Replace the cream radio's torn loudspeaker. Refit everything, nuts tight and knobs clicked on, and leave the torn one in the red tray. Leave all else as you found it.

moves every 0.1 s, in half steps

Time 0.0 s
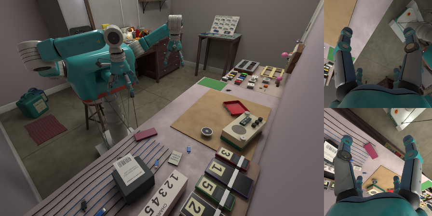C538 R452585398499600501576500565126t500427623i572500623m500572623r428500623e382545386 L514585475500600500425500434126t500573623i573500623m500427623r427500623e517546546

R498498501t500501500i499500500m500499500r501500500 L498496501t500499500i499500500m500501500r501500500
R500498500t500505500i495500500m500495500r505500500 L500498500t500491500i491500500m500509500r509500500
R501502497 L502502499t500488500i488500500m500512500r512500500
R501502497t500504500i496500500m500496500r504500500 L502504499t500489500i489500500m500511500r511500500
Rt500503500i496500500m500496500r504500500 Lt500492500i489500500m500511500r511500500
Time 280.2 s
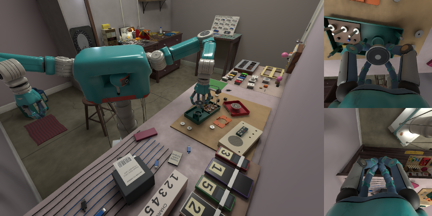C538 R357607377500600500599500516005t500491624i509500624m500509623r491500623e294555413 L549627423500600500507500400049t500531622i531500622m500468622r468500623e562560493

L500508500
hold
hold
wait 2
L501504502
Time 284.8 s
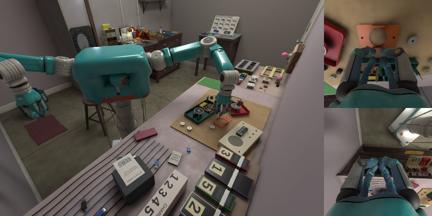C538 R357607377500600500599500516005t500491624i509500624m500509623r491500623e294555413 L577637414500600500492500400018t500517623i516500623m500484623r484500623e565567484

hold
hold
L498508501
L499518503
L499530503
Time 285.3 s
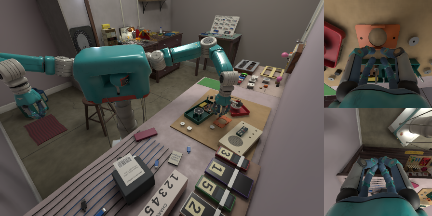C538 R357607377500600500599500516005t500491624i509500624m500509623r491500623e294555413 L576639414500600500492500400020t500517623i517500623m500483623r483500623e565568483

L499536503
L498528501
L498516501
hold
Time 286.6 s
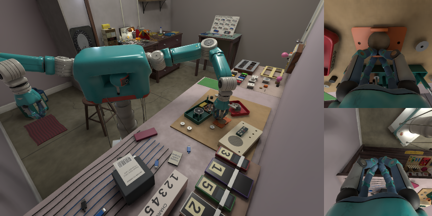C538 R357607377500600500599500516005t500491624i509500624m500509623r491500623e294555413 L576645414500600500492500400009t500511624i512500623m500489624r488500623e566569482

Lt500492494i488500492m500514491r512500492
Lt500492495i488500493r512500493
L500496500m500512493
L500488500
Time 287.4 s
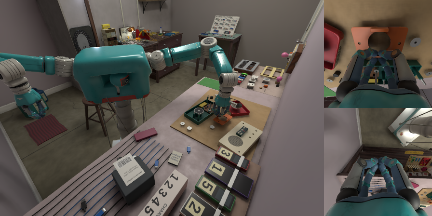C538 R357607377500600500599500516005t500491624i509500624m500509623r491500623e294555413 L576638414500600500492500400006t500510622i510500622m500490622r490500622e565568484

L501440502
L497440504
L489446506
L469458514
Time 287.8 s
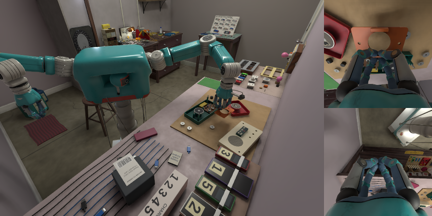C538 R357607377500600500599500516005t500491624i509500624m500509623r491500623e294555413 L575626415500600500492500400006t500510622i510500622m500490622r490500621e564565486

L448472525
L427484533
L417494539
L412500539501500502500
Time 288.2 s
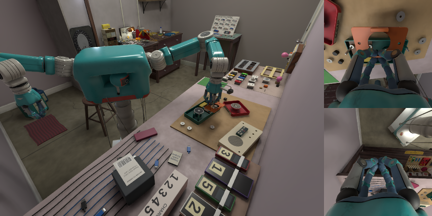C538 R357607377500600500599500516005t500491624i509500624m500509623r491500623e294555413 L561623421501600500492500400006t500510622i510500622m500490622r490500621e563560493

L414500538
L431506532
L451512523
L473512514
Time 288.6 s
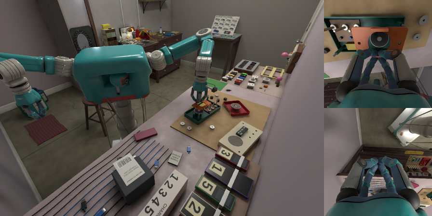C538 R357607377500600500599500516005t500491624i509500624m500509623r491500623e294555413 L546625428500600500492500400006t500510622i510500621m500490622r490500621e561558497

L489508506
hold
L500500500
hold
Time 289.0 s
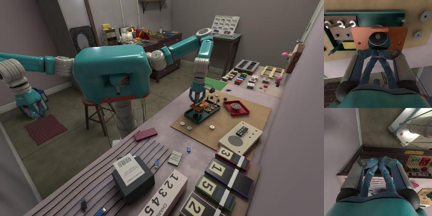C538 R357607377500600500599500516005t500491624i509500624m500509623r491500623e294555413 L545626428500600500492500400006t500510622i510500621m500490622r490500621e561558497

hold
hold
L502504504
L503510505498498501500
L503518505
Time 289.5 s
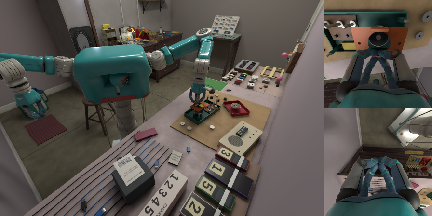C538 R357607377500600500599500516005t500491624i509500624m500509623r491500623e294555413 L545628429500600500493500400006t500510622i510500621m500490622r490500621e561558497

L502526504
L500526500
L498520501
L499516503
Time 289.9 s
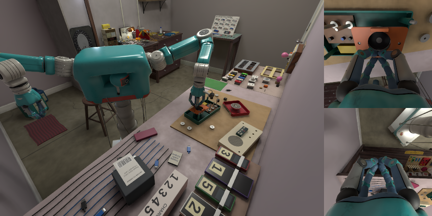C538 R357607377500600500599500516005t500491624i509500624m500509623r491500623e294555413 L545634429500600500493500400006t500510622i510500621m500490622r490500621e561559496

L499516503
L500512500
L500508500
hold
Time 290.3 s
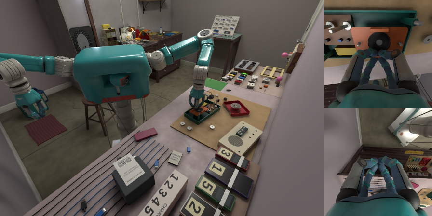C538 R357607377500600500599500516005t500491624i509500624m500509623r491500623e294555413 L545636429500600500493500400006t500510622i510500621m500490622r490500621e562560495

Lt500493496i488500493m501513492
L500500500t500492496m501514492r512500494
hold
Lt500494497i491500495m500511494r509500495
Lt500498499i497500498m500504498r503500498
Lt500501500i501500500m500499500r499500500
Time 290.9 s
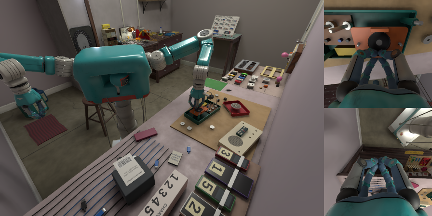C538 R357607377500600500599500516005t500491624i509500624m500509623r491500623e294555413 L545636429500600500493500400007t500510622i510500621m500490622r490500622e562560495

Lt500502500i502500500m500498500r498500500
Lt500503500i503500501m500497500r497500500
Lt500504500i505500501m500496500r496500500
Lt500511500i512500501m500488500r489500500
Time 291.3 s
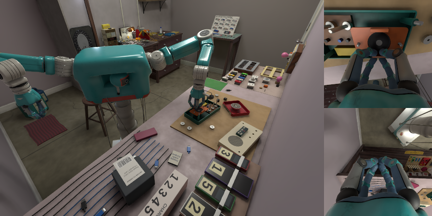C538 R357607377500600500599500516005t500491624i509500624m500509623r491500623e294555413 L545636429500600500492500400014t500514622i512500621m500486622r486500622e562560495

Lt500509501i515500502r490500501
Lt500507501i516500503m500492501
Li514500503
Li513500503
